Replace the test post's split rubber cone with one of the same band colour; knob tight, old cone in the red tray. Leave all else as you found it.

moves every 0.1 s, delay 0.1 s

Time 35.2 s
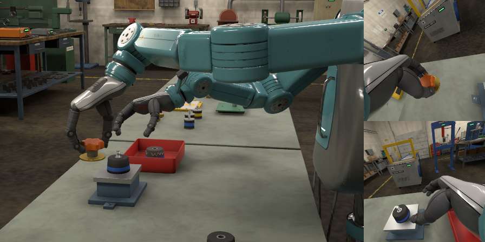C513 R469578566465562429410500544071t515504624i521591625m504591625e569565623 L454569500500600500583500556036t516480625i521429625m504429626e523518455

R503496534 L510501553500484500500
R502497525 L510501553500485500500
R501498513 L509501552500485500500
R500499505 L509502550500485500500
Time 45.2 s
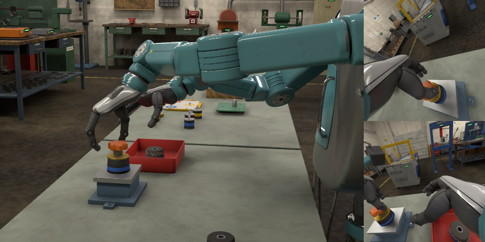C513 R470577579466561429410500544072t515503624i521590626m504590625e573563635 L458580540499600501587500550055t524489624i521419625m504419626e519524491

L499502471499494499500t492502500
L499502475499496499500t491496500
L503502481t490490500
L507502495t490485500
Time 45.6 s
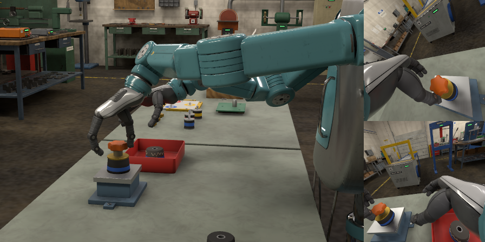C513 R470576580466561429410500544072t515503624i521590626m504590625e573563635 L460580531499600500583501556065t517499624i521419625m504419626e519525483

L512502516t498492500
L508500528t502496500
L500499530
L497499519
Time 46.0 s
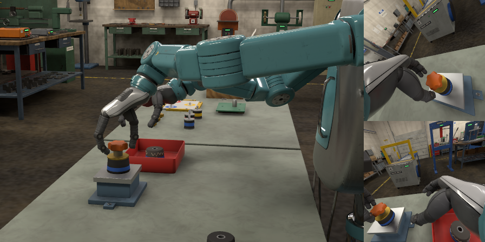C513 R470577579466561429410500544072t515503624i521590626m504590625e573563635 L463580537500600500583500556054t514488624i521419625m504419626e519526485

L499500507
L500500501
hold
L500500500500501500500t500498500i500502500m500503499
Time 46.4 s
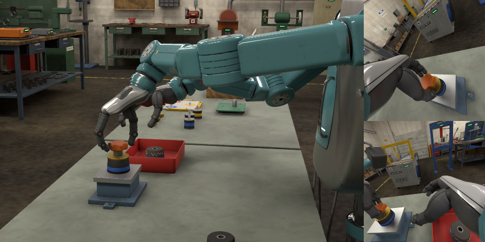C513 R470577579466561429410500544072t515503624i521590626m504590625e573563635 L462580541500600500583500556054t515488624i521419625m504419626e519525491

L500500500500508500500t500492500i500508500m500508499e499497490
L500500500500516500500t500488500i500512500m500512500
L500500499500513500500t500489500i500512500m500512500
L500501500501506500500t500490500i500504500m500501500
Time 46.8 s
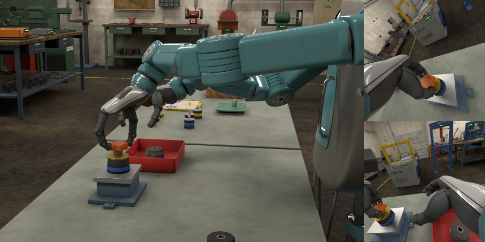C513 R470576579466561429410500544072t515503624i521590626m504590625e573562635 L462580540500600499590501543038t515480624i521427626m504427626e519525488

L501501501t500492499i500506499m500502499
Lt501479494i499514496m500506497
L500501500t502470490i499523493m501512496
hold
Lt502469490i500524493m501513497
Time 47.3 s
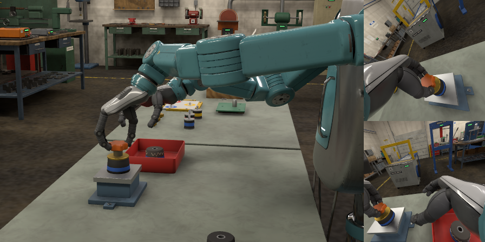C513 R470577579466561429410500544072t515503624i521590626m504590625e573562635 L462580540500600500591500541035t515478624i521428625m504428625e519525485

hold
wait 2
L500500501500509500500
L501501501500518500500
L501501501500522500500
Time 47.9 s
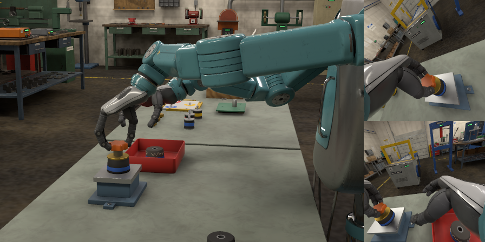C513 R470577579466561429410500544072t515503624i521590626m504590625e573562635 L462580540500600500594500534035t517478624i522428626m505429625e519525484

L501501501500523500500e500496479
L501501502500523500500
L501501502500523499500t497468489m500510496
L501501502500523499500
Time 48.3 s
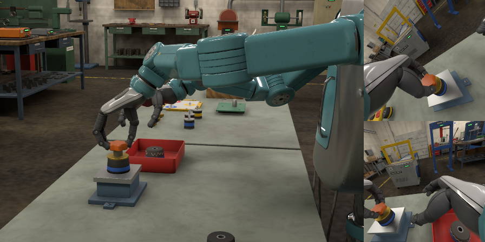C513 R470576579466561429410500544072t515503624i521590626m504590625e573562635 L462580540500600500600500504035t521478624i521427626m504430625e519524476

L501501503501524500500t493468489m500509497
L502500503501524500500
L502500503500523500500
L502500503500519500500t488469489
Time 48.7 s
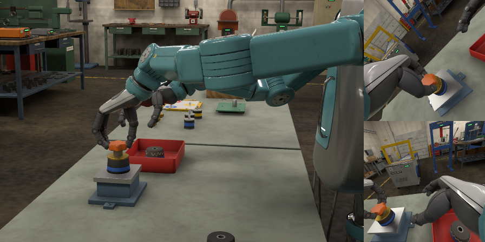C513 R470577579466561429410500544072t515503624i521590626m504590625e573562635 L462580540500600500596500473034t524478624i520427626m503431625e519524469

L503500504501514500500
L503500504501511500500t484469489m502506498
L500500500500499500500
Lt482469489
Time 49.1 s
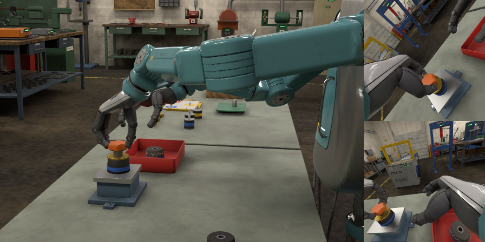C513 R470577579466561429410500544072t515503624i521590626m504590625e573562635 L462580540499600500592501461033t526478624i519427626m504432625e520524466

hold
Lt482468488i501525492
hold
L500500501500501500500t489474492i501519495m500505498
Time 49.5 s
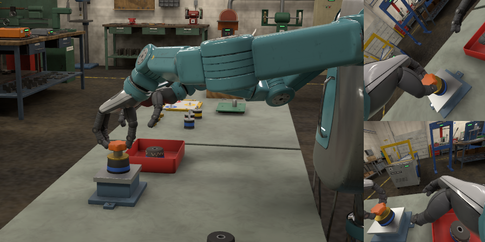C513 R470577579466561429410500544072t515503624i521590626m504590625e573562635 L462580540499600500594500466034t524478624i519427626m504431625e520524467

L500500500500495500500t494492498i501507499m500502499
L500500500500488500500t500501500i500499500m500499500
L500500500500484500500i500498500
L500500500500482500500t501501500i500498500m500499500
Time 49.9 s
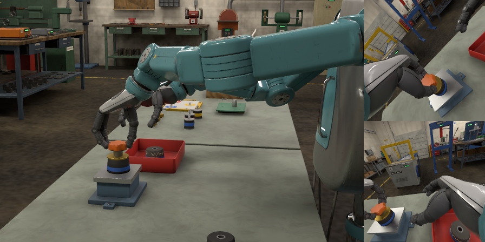C513 R470577579466561429410500544072t515503624i521590626m504590625e573562635 L462580540499600499598500478037t523480624i519426626m504430625e520524469

L500500500500482500500t501501500i500497500m500498500
L500499500500482500500t500505500i500495500m500494500
L500498500500486500500t496511500i501490500m500487500e498497511
L500496500500490500500t493515500i501487500m500483500
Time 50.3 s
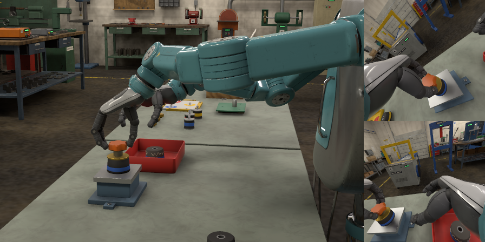C513 R470577579466561429410500544072t515503624i521590626m504590625e573562635 L462580540500600500600500504045t523484624i519422626m504425625e519525474

L500486500t493516500i502484500m500483500
L500475498t496510500i501490500
L499468489502500506500t498505500
L498467480505500511500
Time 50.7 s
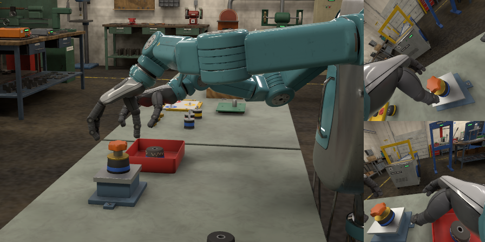C513 R470577579466561429410500544072t515503624i521590626m504590625e573563635 L462572539499600500599501510079t516500625i521405626m504406625e518522475

L497473473507500515500t499500500
L497480471507500516500e510496459
L498486470507500516500
L498487471507500516500
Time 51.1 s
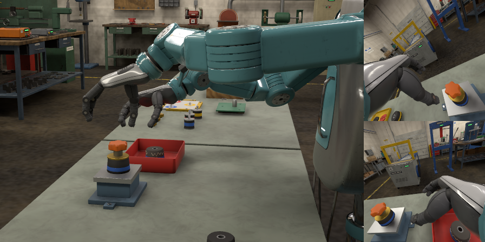C513 R470576579466561429410500544072t515503624i521590626m504590625e573562635 L460562528477597510597522512080t516501625i521405626m504406625e521519460

L498490473506500515500
L497491476506500514500
L498494481505500511500
L499495486504500508500
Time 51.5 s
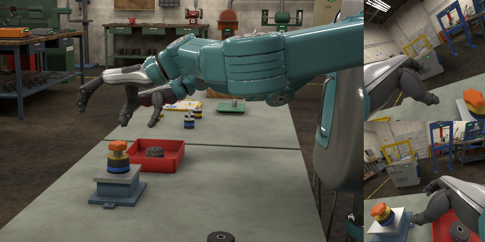C513 R470577579466561429410500544072t515503624i521590626m504590625e573562635 L458557518457588518590541515080t515501625i521405626m504406625e527521445

L499497492
hold
hold
hold
